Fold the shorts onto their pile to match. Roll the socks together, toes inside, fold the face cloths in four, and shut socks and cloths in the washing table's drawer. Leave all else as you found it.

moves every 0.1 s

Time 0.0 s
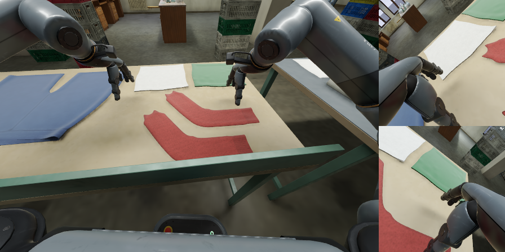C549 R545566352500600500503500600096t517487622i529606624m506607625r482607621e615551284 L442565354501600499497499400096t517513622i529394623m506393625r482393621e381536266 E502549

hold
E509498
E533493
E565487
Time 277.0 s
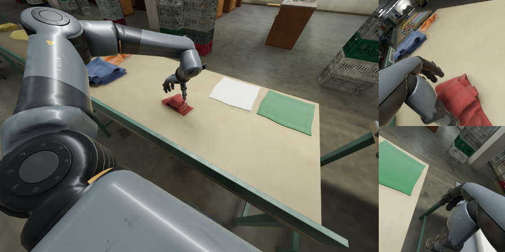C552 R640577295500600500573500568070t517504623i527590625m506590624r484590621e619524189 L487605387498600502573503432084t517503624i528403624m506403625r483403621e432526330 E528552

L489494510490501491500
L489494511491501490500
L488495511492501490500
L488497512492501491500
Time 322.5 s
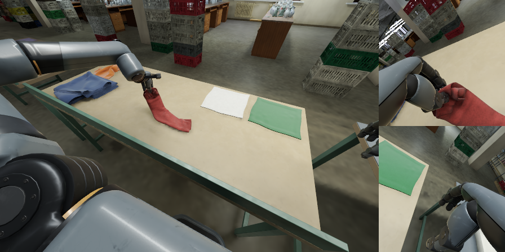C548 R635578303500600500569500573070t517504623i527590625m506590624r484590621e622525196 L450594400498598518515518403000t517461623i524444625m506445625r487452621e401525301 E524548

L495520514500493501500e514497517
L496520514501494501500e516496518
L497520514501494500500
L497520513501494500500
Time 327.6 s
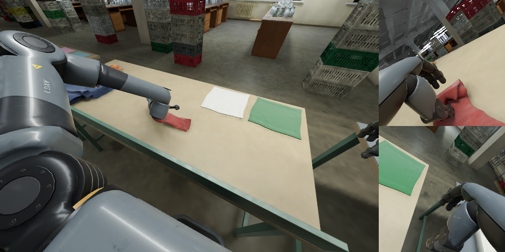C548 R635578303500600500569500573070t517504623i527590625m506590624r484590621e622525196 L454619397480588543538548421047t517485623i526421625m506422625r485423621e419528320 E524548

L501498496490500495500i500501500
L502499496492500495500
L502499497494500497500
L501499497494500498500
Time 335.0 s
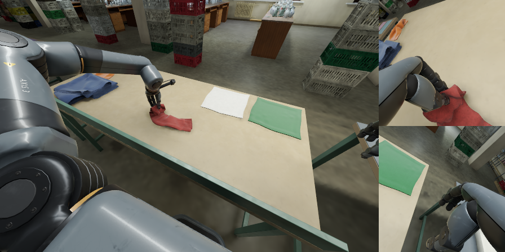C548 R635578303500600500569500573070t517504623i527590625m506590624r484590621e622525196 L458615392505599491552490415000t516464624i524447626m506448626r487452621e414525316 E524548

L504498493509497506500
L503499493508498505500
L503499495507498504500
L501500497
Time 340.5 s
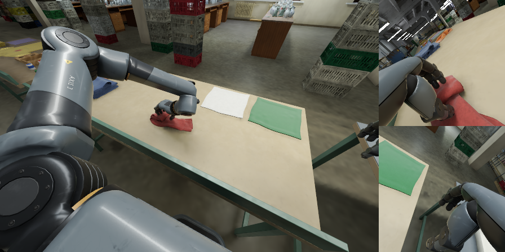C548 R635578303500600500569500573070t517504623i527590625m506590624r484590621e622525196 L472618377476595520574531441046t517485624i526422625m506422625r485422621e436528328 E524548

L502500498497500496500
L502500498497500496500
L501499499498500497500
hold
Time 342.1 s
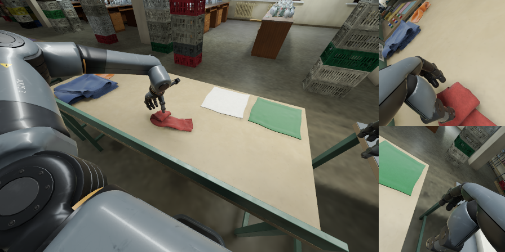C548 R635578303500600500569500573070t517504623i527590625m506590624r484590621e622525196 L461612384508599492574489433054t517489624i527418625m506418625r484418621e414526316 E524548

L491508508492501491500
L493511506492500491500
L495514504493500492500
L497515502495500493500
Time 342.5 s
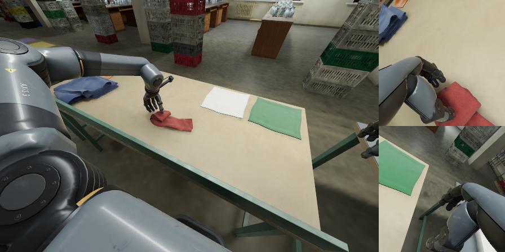C548 R635578303500600500569500573070t517504623i527590625m506590624r484590621e622525196 L459618386521596481571472435054t517489624i527418625m506418625r484418621e413529316 E524548

L499516501496500495500
L500515500497500496500
L500509500
L500503500
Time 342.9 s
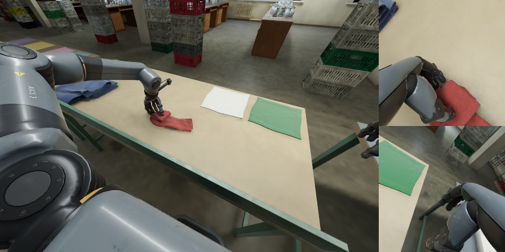C548 R635578303500600500569500573070t517504623i527590625m506590624r484590621e622525196 L459622386525594477569466436054t517489624i527418625m506418625r484418621e413531317 E524548

hold
hold
hold
L501501499503500503500t500497500i500503500m500503500r500503500
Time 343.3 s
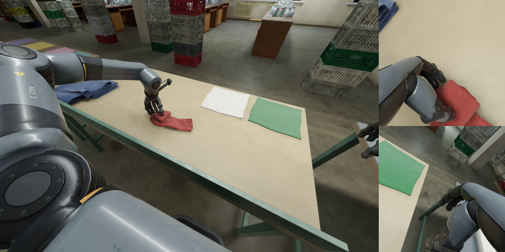C548 R635578303500600500569500573070t517504623i527590625m506590624r484590621e622525196 L459623386525594478569467436054t517489624i527419625m506418625r484418621e413531317 E524548

L502503498505500506500t500495500i500505500m500505500r500505500
L503502497t500495500m500505500
L503501497499500499500t500495500i500505500m500505500r500505500
L502501498497500496500t500496500i500505500m500505500r500505500
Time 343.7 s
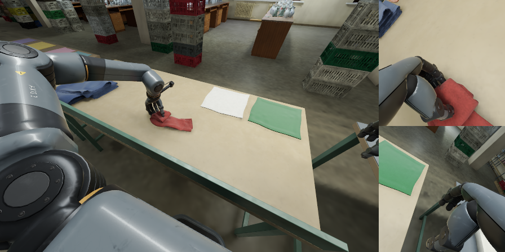C548 R635578303500600500569500573070t517504623i527590625m506590624r484590621e622525196 L460623385521596481570471435044t517484624i526423625m506423625r485423621e413531317 E524548

L501501499496500496500t500496500i500505500m500505500r500505500
L501501498496500496500t500496500i500505500m500505500r500505500
L502501498497500496500t500496500i500505500m500505500r500505500
L502501498497500496500t500496500i500505500m500505500r500505500
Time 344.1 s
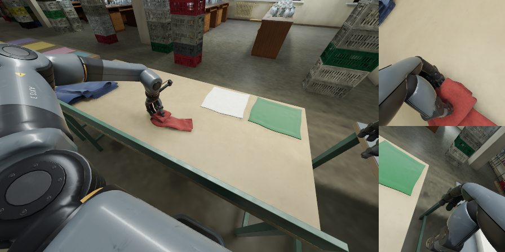C548 R635578303500600500569500573070t517504623i527590625m506590624r484590621e622525196 L461623384527593476569464437033t517480624i526430625m506430625r485429621e413532317 E524548

L502501498496500496500t500495500i500505500m500505500r500505500
L502501499496500496500t500495500i500505500m500506500r500505500
L502501499497500496500t500495500i500505500m500506500r500505500
L502501498495500495500t500495500i500505500m500506500r500505500
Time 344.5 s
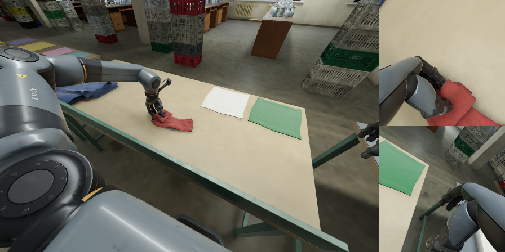C548 R635578303500600500569500573070t517504623i527590625m506590624r484590621e622525196 L462624383533589470566455439021t517475624i525437625m506437625r486436621e412533317 E524548

L501501498494500494500t500494500i500505500m500506500r500505500
L501501499493500493500t500494500i500505500m500506500r500505500
L501500499494500492500t500494500i499506500m500506500r500505500e500503501
L501500498496500495500t500493500i499506500m500506500r500505500
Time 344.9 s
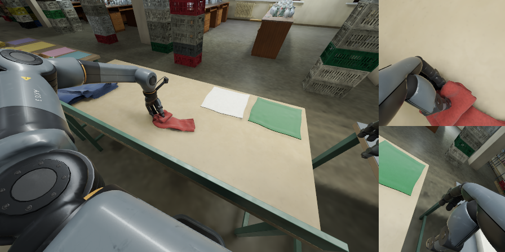C548 R635578303500600500569500573070t517504623i527590625m506590624r484590621e622525196 L463624382542582462561443444011t517470624i524442625m506443625r486442621e412534317 E524548

L501499499498500498500t500492499i499506499m500507499r500505500
L502500499499500499500t500491499i499507499m500507499r501506500
L501500499t501495499i499507499m500508499r501506500
L500500499i499507499m500503499r501506500
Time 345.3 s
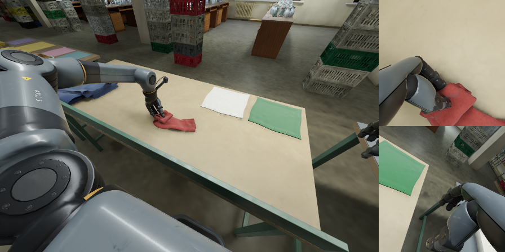C548 R635578303500600500569500573070t517504623i527590625m506590624r484590621e622525196 L463623381543581461560442445007t516470625i524445626m506447626r487448621e412534317 E524548

Lt501486496i499507497m500505497
Lt503471491i499513494m500508495
Lt505459483i498520490m500512493
Lt506457480i498522489m500514493
hold
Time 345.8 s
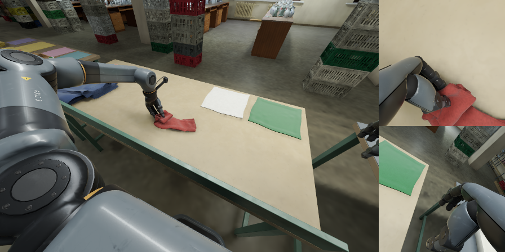C548 R635578303500600500569500573070t517504623i527590625m506590624r484590621e622525196 L463623381543581461560442445004t516468625i524447625m506447626r487451622e412534317 E524548

hold
L497496503r500501499
L493491506501500501500t506458480i498523489m500515492
L490492508
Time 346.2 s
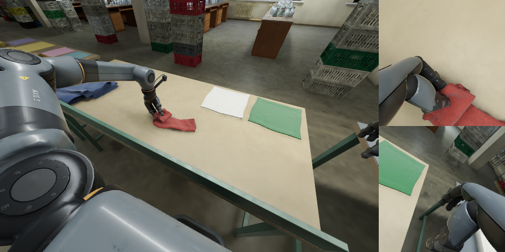C548 R635578303500600500569500573070t517504623i527590625m506590624r484590621e622525196 L461621383543582462560443444004t516468625i524446625m506447626r487452621e412534317 E524548

L488495509501500502500
L487497511502500502500
L487497512502500502500
L486498512502500502500
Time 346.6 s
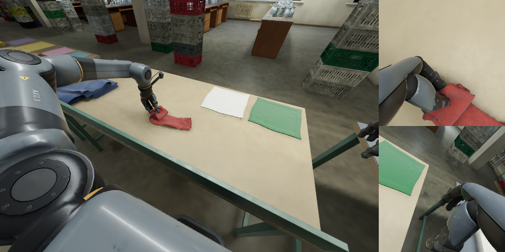C548 R635578303500600500569500573070t517504623i527590625m506590624r484590621e622525196 L455620388540584464562446443004t516467625i524446625m506447626r487452621e412534317 E524548

L486498512502500502500
L485498512502500502500
L485499512
L486499512501500501500
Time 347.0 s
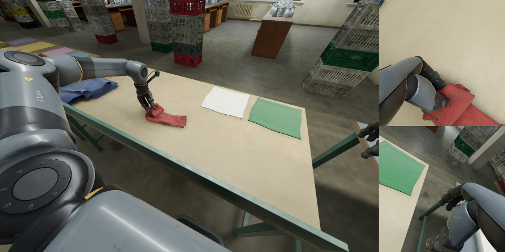C548 R635578303500600500569500573070t517504623i527590625m506590624r484590621e622525196 L449619394538586465563449442004t516467625i524446626m506447626r487452621e412535318 E524548

L488499510502500502500
L493500506
hold
L500500500
hold
L500499500
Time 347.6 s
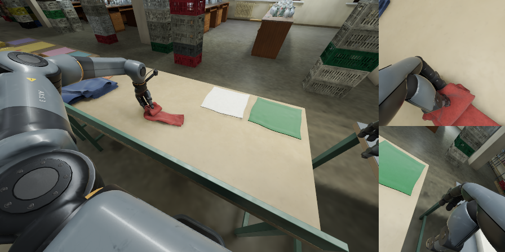C548 R635578303500600500569500573070t517504623i527590625m506590624r484590621e622525196 L446619396537587467564450441004t516467625i524446626m506447626r487452621e413536318 E524548

L503496498502500503500
L506494496505499505500
L508492495507499507500
L508492494507499508500e500487496
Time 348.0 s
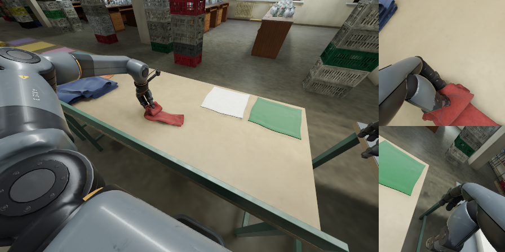C548 R635578303500600500569500573070t517504623i527590625m506590624r484590621e622525196 L448618395532590471567457440004t516467625i524446626m506446626r487452621e412533317 E524548

L509494495507499508500
L508495495507499508500
L508496494507498509500
L509496494507498509500
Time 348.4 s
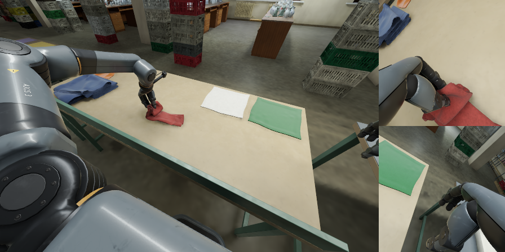C548 R635578303500600500569500573070t517504623i527590625m506590624r484590621e622525196 L451615393519597484573475437004t516467625i524446626m506446627r487452621e413529316 E524548

L510497494507498510500i498525488
L510497494508499510500
L510498494508499510500
L509498494508498510500
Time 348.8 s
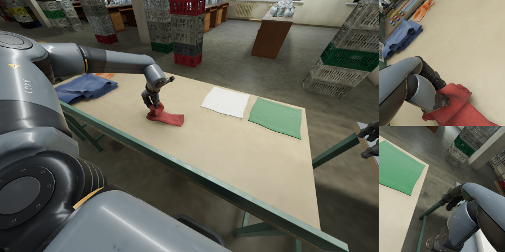C548 R635578303500600500569500573070t517504623i527590625m506590624r484590621e622525196 L455614390505600496577493437004t516466625i524446626m506446627r487451621e416527317 E524548

L509499495508498510500m500517491
L510499495508498511500
L510501495508498511500
L510501495509498511500
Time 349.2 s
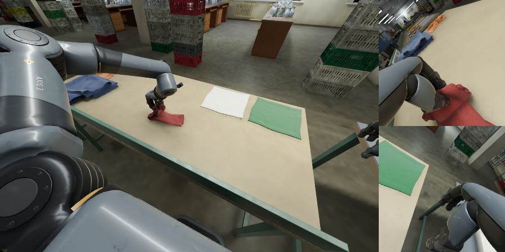C548 R635578303500600500569500573070t517504623i527590625m506590624r484590621e622525196 L458614389489599508578514439004t515466624i524445626m506445627r487451621e422526321 E524548

L509501495508498511500
L509502495508498511500
L509503495508498510500
L509503495507498510500
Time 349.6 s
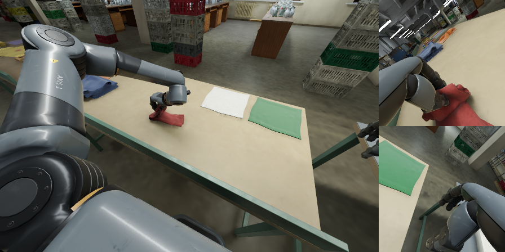C548 R635578303500600500569500573070t517504623i527590625m506590624r484590621e622525196 L462614387473594520576534445004t515466624i524445626m506445627r487451621e431527326 E524548

L509502495507498510500
L509503495507498510500e527503509
L508504496507498510500
L508504497507498510500
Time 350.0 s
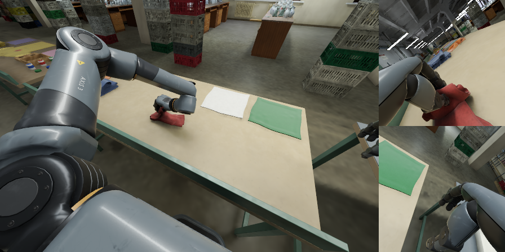C548 R635578303500600500569500573070t517504623i527590625m506590624r484590621e622525196 L465615385461588528572548450004t515466624i524445626m506445628r487451621e443529330 E524548

L507505496506498509500
L507505497506498508500
L506505497505498508500
L506505497504499508500
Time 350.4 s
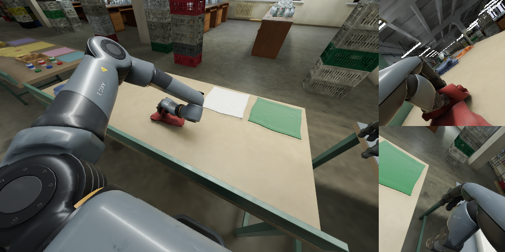C548 R635578303500600500569500573070t517504623i527590625m506590624r484590621e622525196 L467617384448579534566562458004t515465624i524445626m506445628r487451621e452534333 E524548

L504503498503499505500
hold
hold
L500500499498500497500t507461481r500501500
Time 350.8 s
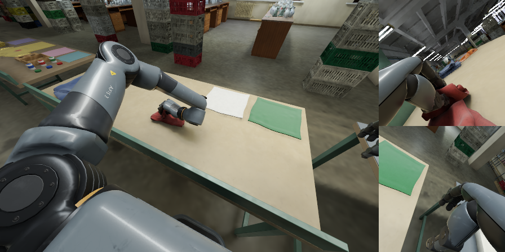C548 R635578303500600500569500573070t517504623i527590625m506590624r484590621e622525196 L468618384443574536563567461004t515465624i524445626m506445628r487451621e455536333 E524548

L502499499497501495500t505473489i499515494m500508494r499494501
L502499499497500494500t502499498i501494499m500491498r499484501
L503500498496500494500t501518500i502481500m500478499r497472501
L502499498496500494500t502522500i502478498m500483498r498479500
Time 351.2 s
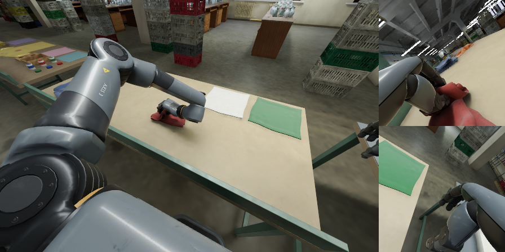C548 R635578303500600500569500573070t517504623i527590625m506590624r484590621e622525196 L470618383450580532568559457014t516468623i525438626m506435626r486436623e452534333 E524548

L502499499496500494500t501521500i502480498m500485498r499490498
L503499498496500495500t500508499i501492499m500494498r500495498
L505499497497500495500t500501500m500498500
L506498497497500494500i500502500
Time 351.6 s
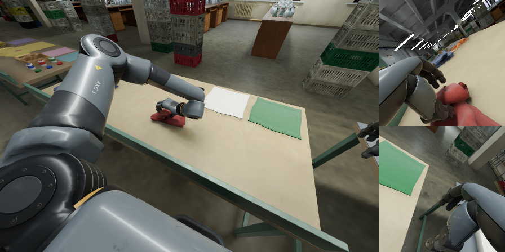C548 R635578303500600500569500573070t517504623i527590625m506590624r484590621e622525196 L471618382457586528573551454048t517486623i527421625m506421625r485423621e449532332 E524548

L505498497496500494500m500501500
L504499497496500495500t500499500i500501500
L504499497497500495500
L503499498497500495500
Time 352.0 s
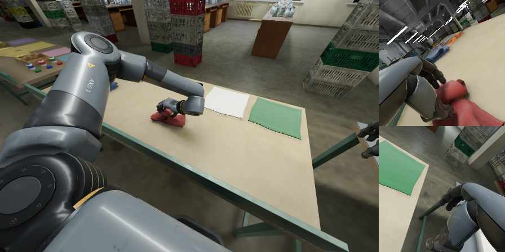C548 R635578303500600500569500573070t517504623i527590625m506590624r484590621e622525196 L474618381464591523577542452046t517485624i526422625m506422625r485422621e446531331 E524548

L503500498497500495500
L503500498497500495500
L503499498497500495500
L503499498497500495500
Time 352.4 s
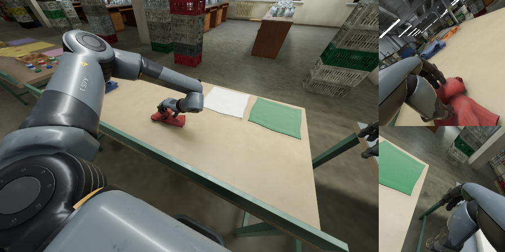C548 R635578303500600500569500573070t517504623i527590625m506590624r484590621e622525196 L475618380470594519579535450045t517484624i526422625m506422625r485422621e443530331 E524548

L503499498497500495500
hold
hold
hold
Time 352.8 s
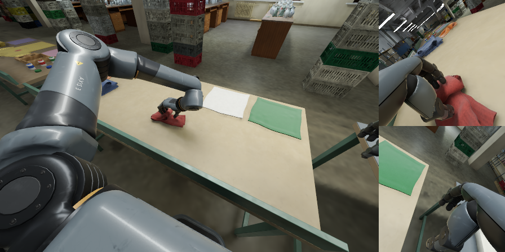C548 R635578303500600500569500573070t517504623i527590625m506590624r484590621e622525196 L476617379476596516581529449045t517484624i526422625m506422625r485422621e441529330 E524548

L497493501498500498500t500504500i500496500m500495500r500496500
L494487502496500495500
L491486502496500494500
L489488504496500493500m500499500
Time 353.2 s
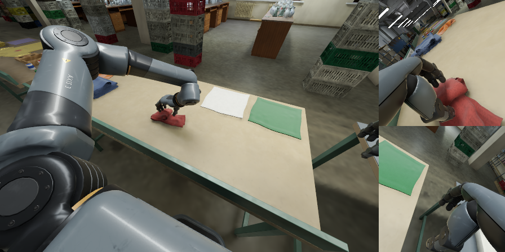C548 R635578303500600500569500573070t517504623i527590625m506590624r484590621e622525196 L475614379480597513582524448052t517487624i527419625m506418625r484418621e435527328 E524548

L487492506495500492500
L485494507494501491500
L482496508493501490500
L480497509493500489500
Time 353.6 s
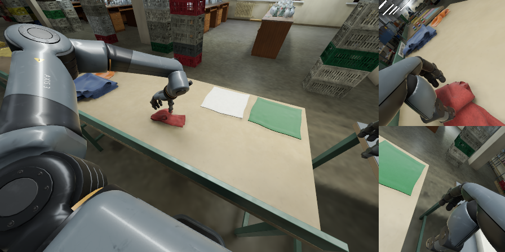C548 R635578303500600500569500573070t517504623i527590625m506590624r484590621e622525196 L468610382495600503584506446053t517488624i527418625m506418625r484418621e425526323 E524548

L481498509494500489500
L484499509494500489500
L487504507493500489500
L489508506493500490500
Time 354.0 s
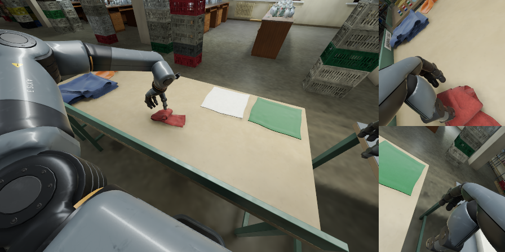C548 R635578303500600500569500573070t517504623i527590625m506590624r484590621e622525196 L462611386512599493583487447053t517488624i527418625m506418625r484418621e417527318 E524548

L491511505494500490500
L493514504494500490500
L496515502495500492500
L498515501496500494500
